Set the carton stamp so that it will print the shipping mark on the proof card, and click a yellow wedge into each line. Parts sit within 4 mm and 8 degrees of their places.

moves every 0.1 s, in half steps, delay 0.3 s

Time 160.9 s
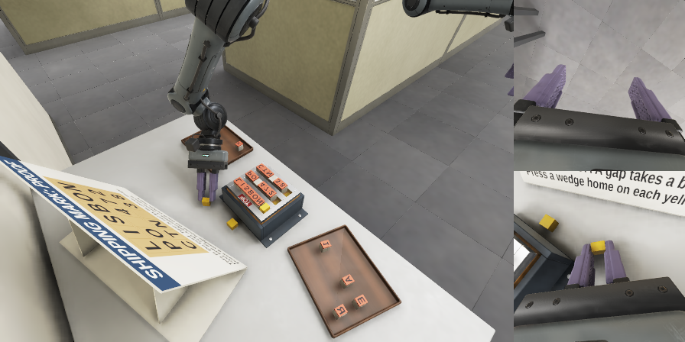C548 R463638347493570429400500509027e488527359 L666590402500600500549500587094e627557480

R500500500502500500500
R500496498511500498500
R501492496523500497500
R500492492538498496500
R500496492552498495500
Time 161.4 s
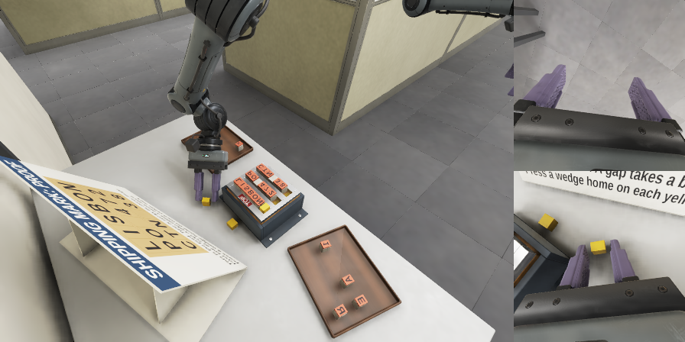C548 R464638347494572430400500509033e488526359 L666590402500600500549500587094e627557480

R499498494558500497500
R497498493558502497500
R497498495558502497500
R497498495552500495500
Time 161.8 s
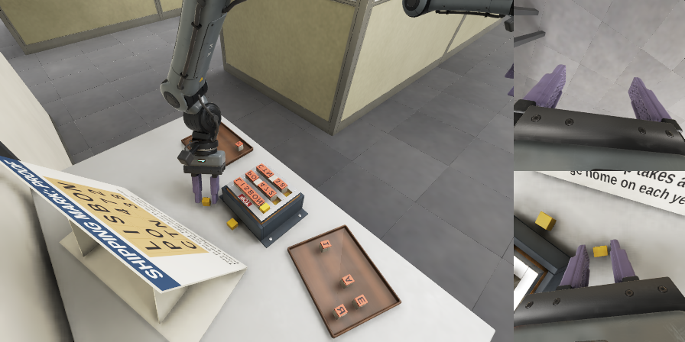C548 R464637345497590456400500508033e490510352 L666590402500600500549500587094e627557480

R499502496538500496500
R498506498521500499500
R500506500508500500500
hold
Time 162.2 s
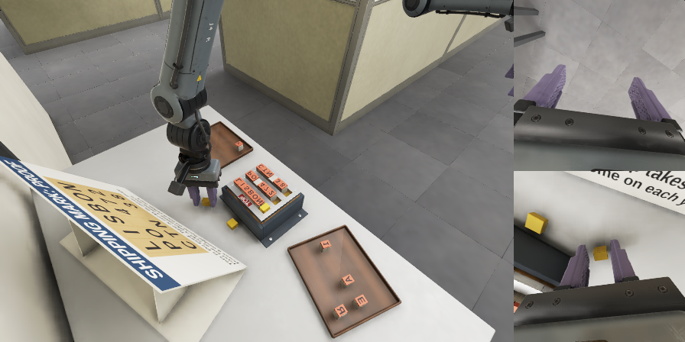C548 R463637344500600493400500509033e491497349 L666590402500600500549500587094e627557480

R500500500
hold
R500500500500500500466
hold
hold
